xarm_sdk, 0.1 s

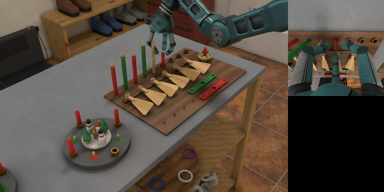R 635 81 89, 0 0 -100, -26 -97 0, 33, tips 0 -25 152, 22 13 152, -21 12 152. Base. Camera -298 685 690, 70 -38 -60, -51 -86 -5
arm.set_servo_cartesian([634.8, 81.0, 88.7, 180.0, 0.0, -15.0])
arm.set_gripper_position(191)
arm.move_thumb(0.0, -24.8, 152.1)
arm.move_index(21.8, 12.6, 152.5)
arm.move_middle(-21.5, 12.4, 152.4)
base.move(0.0, 0.0, 0.0)

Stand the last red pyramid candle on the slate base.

arm.set_servo_cartesian([634.9, 81.1, 81.6, 180.0, 0.0, -15.0])
arm.set_gripper_position(160)
arm.move_thumb(0.0, -20.8, 152.1)
arm.move_index(17.8, 9.6, 152.5)
arm.move_middle(-17.5, 10.4, 152.4)
